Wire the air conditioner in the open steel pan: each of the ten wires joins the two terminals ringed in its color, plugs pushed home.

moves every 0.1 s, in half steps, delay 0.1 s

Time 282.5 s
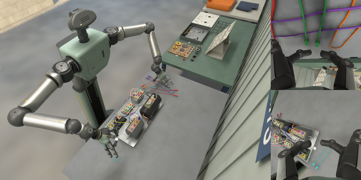C550 R457751368560578518487531406022t500479629i523601631m500519630r477603629e340683370 L559806545547586517454508589021t500520629i523399631m500482631r477397629e518691588

L498518502
L498510502
L496502504500496500500
L493498510500492500500
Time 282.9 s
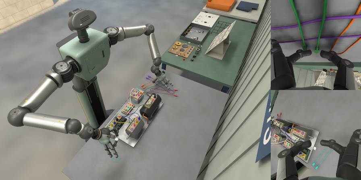C550 R457751368561578517487531406022t500479629i523601631m500519630r477603629e340683370 L559811545547587516454508589021t500520629i523399631m500482631r477397629e518694588

L491498515500490500500
L489500517500492500500
L493504510500494500500
L498508502
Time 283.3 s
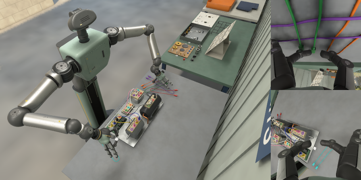C550 R457751368561578518487531406022t500479629i523601631m500519630r477603629e340683370 L557811548546587520449508585021t500520629i523399631m500482631r477397629e518695588

L502510496
L500508498i500497497
L498506502i500497497
Li500497497
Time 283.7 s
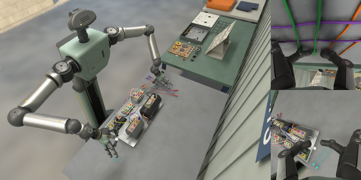C550 R457751368561578518487531406022t500479629i523601631m500519630r477603629e340683370 L558812547546587519448509585021t500520629i523398630m500482631r477397629e518695588

Li500497497
Lt500499500i500499499m500502499
Lt500496501m500505500
hold
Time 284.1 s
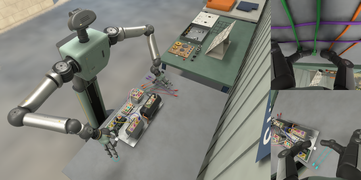C550 R457751368561578518487531406022t500479629i523601631m500519630r477603629e340683370 L558812547546587519448509585020t500520629i523397629m500482631r477397629e518695588

Lt500496500m500505500
Lt500496500m500505500
Lt500496500i500500499m500505500
Lt500496500m500505500
